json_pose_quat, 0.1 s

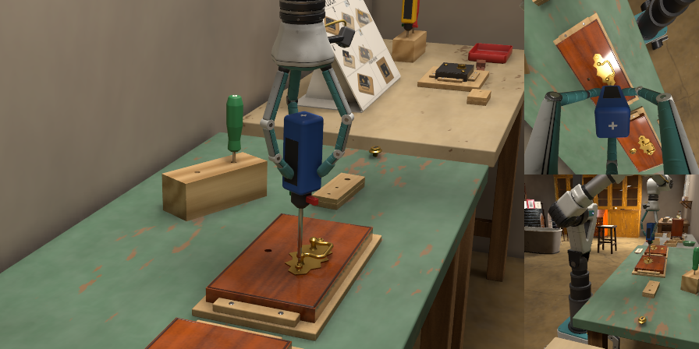R 405 202 1035, -2 -2 -100, -59 81 -1, 41, tips 0 -29 199, 23 14 199, -21 13 199. Base. Camera -45 1257 1428, 41 -85 -33, -90 -44 1
{"arm": {"position": [0.405, 0.202, 1.035], "rotation": [0.011, 0.310, -0.951, 0.007], "gripper": 0.041, "thumb": [0.000, -0.029, 0.199], "index": [0.023, 0.014, 0.199], "middle": [-0.021, 0.013, 0.199]}, "base": [0.000, 0.000, 0.000]}

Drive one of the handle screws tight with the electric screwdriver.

{"arm": {"position": [0.405, 0.203, 1.029], "gripper": 0.026, "thumb": [0.000, -0.004, 0.191], "index": [-0.008, -0.008, 0.185], "middle": [0.008, -0.002, 0.188]}}
